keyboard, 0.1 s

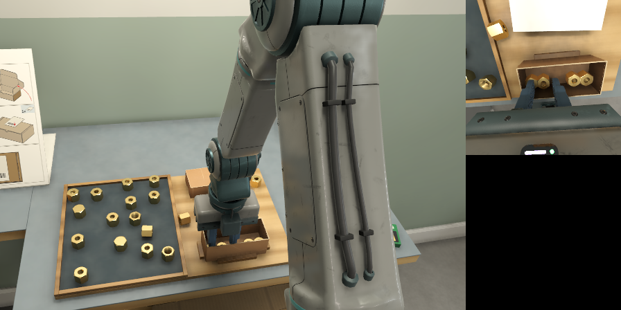R 38 664 513, 0 100 0, 97 0 23, 31. Base. Camera 1509, 6 65 76, 100 -9 0

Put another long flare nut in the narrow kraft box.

> r3
